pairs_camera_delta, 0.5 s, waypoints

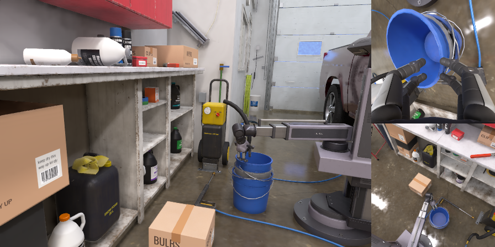R 409 230 1712, 33 76 56, -56 63 -53, 27, tips 18 -22 146, 18 21 146, -18 22 146, -18 -22 147. Camera 1004, 2 -98 -22

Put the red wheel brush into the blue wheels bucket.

position x=+3 y=-125 z=-28 rotation rx=+0.4 ry=+0.1 rz=-0.2 grip=+1 thumb thumb_x=+0 thumb_y=+0 thumb_z=+0 index index_x=+0 index_y=+0 index_z=+0 middle middle_x=+0 middle_y=+1 middle_z=+0 ring ring_x=+0 ring_y=+0 ring_z=+0
